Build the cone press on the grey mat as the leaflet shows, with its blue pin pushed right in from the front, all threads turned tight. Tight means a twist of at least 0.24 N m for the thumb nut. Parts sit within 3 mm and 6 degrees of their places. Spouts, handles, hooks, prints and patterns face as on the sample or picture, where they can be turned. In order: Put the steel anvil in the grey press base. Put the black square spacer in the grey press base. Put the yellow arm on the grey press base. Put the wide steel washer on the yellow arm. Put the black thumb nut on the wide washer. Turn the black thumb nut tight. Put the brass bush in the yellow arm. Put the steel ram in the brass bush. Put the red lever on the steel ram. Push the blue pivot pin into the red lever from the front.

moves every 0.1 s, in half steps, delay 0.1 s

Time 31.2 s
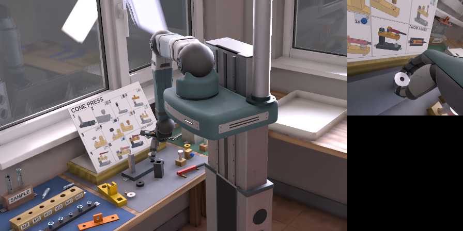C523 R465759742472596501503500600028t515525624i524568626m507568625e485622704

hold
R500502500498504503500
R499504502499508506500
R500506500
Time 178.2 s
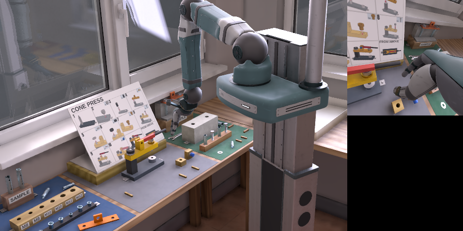C523 R490733746461592489500512599017t515524624i516569625m506543574e516595719

R538528506492532514500
R539526504492532514500
R539526504492532514500
R538526506492530514500
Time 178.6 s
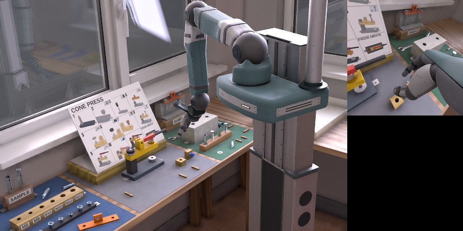C523 R497738747451587493520519596017t515524624i516570625m506543574e519600722

R539528504492530514500
R539528504492532514500
R537528503492532514500
R537530503492530514500
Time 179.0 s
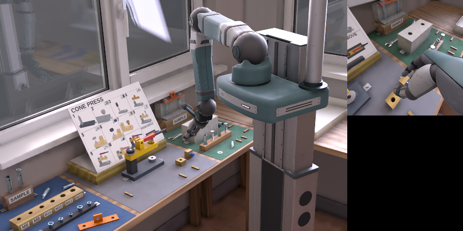C523 R504744748441581501539528588017t515524624i516570625m506543574e523607726

R537532503494530515500
R539534504494532515500
R537542503492530514500
R535546504493528512500
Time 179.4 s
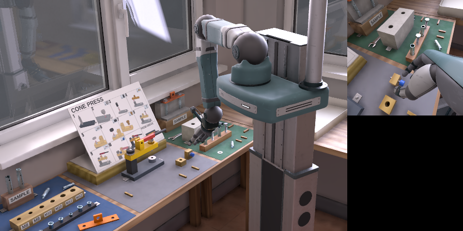C523 R512751749434574511555538575017t515524624i516570625m506543574e528615729

R524540502497520510500
R513532501500510504500
R507518499
hold
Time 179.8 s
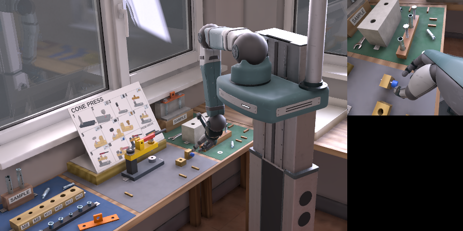C523 R516759749431570518561543567017t515524624i516570625m506543574e532625729

hold
hold
R496504502497498498500
R489510503495496497500
R482516503495494497500
